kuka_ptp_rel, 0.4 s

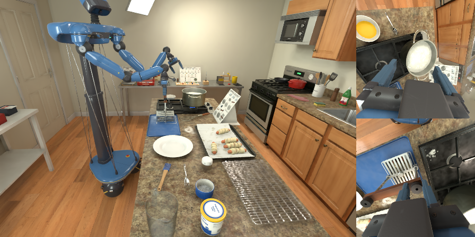R joints -31 48 61 0 -109 -164, 602 95 1137, 0 0 -100, -26 97 0, 34. L joints 23 36 110 0 -114 69, 607 439 1292, 49 21 -85, 87 -3 50, 94. Torso joints 843. Base. Camera 1213 -1338 1601, -29 86 -42, 94 33 2

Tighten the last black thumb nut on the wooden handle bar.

R: PTP_REL {A1 0.01, A2 0.06, A3 -0.25, A4 0.00, A5 0.18, A6 2.95}
R: GRIP(15.0)
L: PTP_REL {A1 -0.03, A2 0.02, A3 -0.07, A4 -0.02, A5 0.03, A6 0.01}
